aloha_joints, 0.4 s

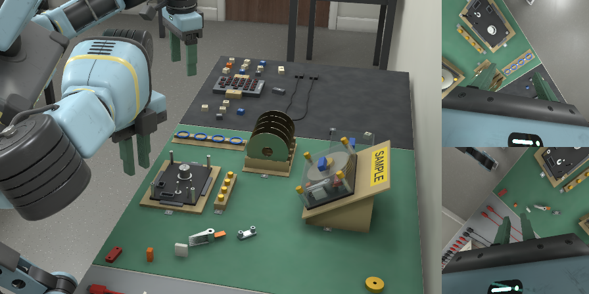R joints 152 40 -93 122 -63 92 -54, 387 -145 198, 0 0 -100, 70 71 -1, 22. L joints 140 45 -78 108 -70 109 -87, 455 210 237, 0 1 -100, -43 90 1, 77. Torso joints 320. Base. Camera 525 -1041 765, 1 86 -51, 100 -1 0
[2.450, 0.779, -1.359, 1.887, -1.220, 1.903, -1.510, 0.70, 2.652, 0.703, -1.625, 2.136, -1.093, 1.601, -0.937, 0.20, 0.320, 0.000, 0.000, 0.000]

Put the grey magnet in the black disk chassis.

[2.407, 0.496, -1.482, 1.713, -1.314, 1.758, -0.894, 0.46, 2.573, 0.754, -1.859, 2.223, -1.308, 1.392, -0.215, 0.20, 0.320, 0.000, 0.000, 0.000]
